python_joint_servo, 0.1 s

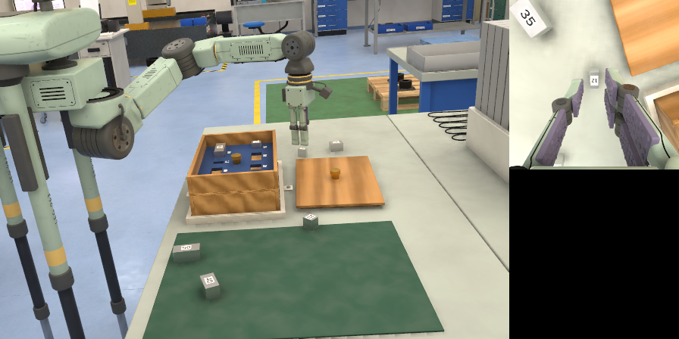R joints -67 109 84 95 70 94 -5, 716 150 909, 0 0 -100, -41 -91 0, 26. Torso joints 578. Base. Camera 654 -1160 1357, -5 92 -38, 100 3 -8
arm.servo_j([-1.176, 1.910, 1.468, 1.663, 1.218, 1.638, -0.088])
arm.gripper.move(0.026)
torso.move(0.578)
base.move(0.000, 0.000, 0.000)

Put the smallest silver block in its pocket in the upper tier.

arm.servo_j([-1.177, 1.905, 1.473, 1.668, 1.224, 1.631, -0.089])
